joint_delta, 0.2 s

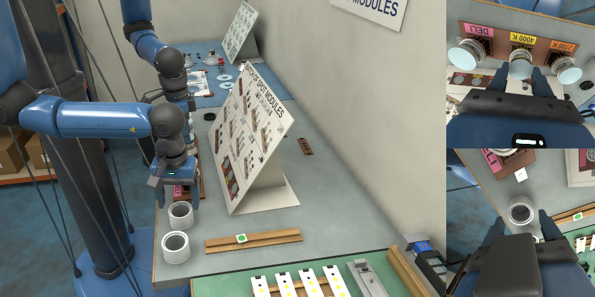R joints -16 -14 103 0 -90 -89, 334 -141 74, 0 0 -100, 96 27 -1, 74. L joints -43 -24 118 -4 -93 71, 243 86 116, 6 4 -100, -47 88 1, 48. Torso joints 835. Base. Camera 654 -628 605, -31 77 -56, 93 35 -4

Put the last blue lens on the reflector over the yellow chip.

L500500487500513501496 B500500500
